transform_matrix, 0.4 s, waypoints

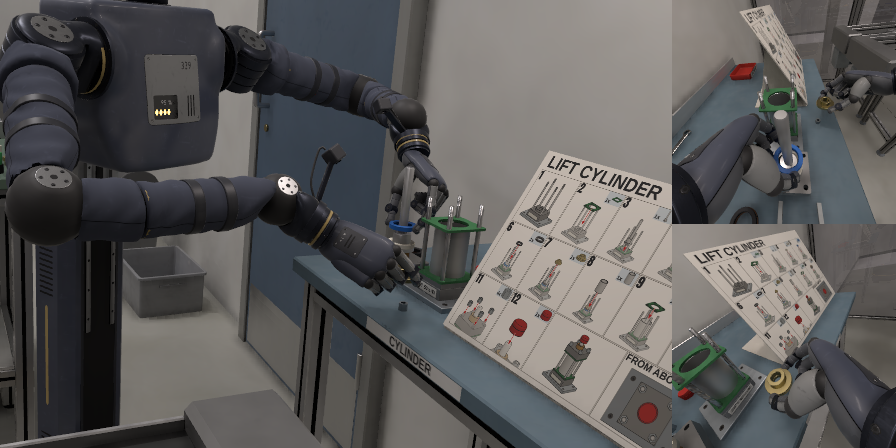R 577 21 64, 20 76 -61, 97 -25 0, 24, tips 15 20 125, 16 72 125, 6 45 63, -10 43 56, -22 41 51. L 487 194 96, -8 -49 -87, -99 17 0, 28, tips 16 -17 124, 15 -74 125, 6 -45 65, -10 -42 58, -22 -41 53. Base. Camera 1055 -956 427, -51 82 -26, 84 54 9
right matrix: 0.156 0.968 0.198 0.577 0.594 -0.252 0.764 0.021 0.789 -0.002 -0.614 0.064; gripper: 0.024; thumb: 0.015 0.020 0.125; index: 0.016 0.072 0.125; middle: 0.006 0.045 0.063; ring: -0.010 0.043 0.056; little: -0.022 0.041 0.051
left matrix: -0.149 -0.985 -0.084 0.487 -0.854 0.171 -0.491 0.194 0.498 -0.001 -0.867 0.096; gripper: 0.028; thumb: 0.016 -0.017 0.124; index: 0.015 -0.074 0.125; middle: 0.006 -0.045 0.065; ring: -0.010 -0.042 0.058; little: -0.022 -0.041 0.053
base: 0.000 0.000 0.000

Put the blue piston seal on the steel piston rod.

right matrix: 0.156 0.968 0.198 0.577 0.594 -0.252 0.764 0.021 0.789 -0.002 -0.614 0.065; gripper: 0.008; thumb: 0.017 0.033 0.122; index: 0.017 0.059 0.123; ring: -0.011 0.043 0.056; little: -0.022 0.041 0.050
left matrix: -0.148 -0.985 -0.084 0.486 -0.854 0.171 -0.491 0.195 0.498 -0.001 -0.867 0.084; gripper: 0.012; thumb: 0.016 -0.025 0.123; index: 0.016 -0.066 0.124; ring: -0.011 -0.042 0.058; little: -0.021 -0.041 0.053
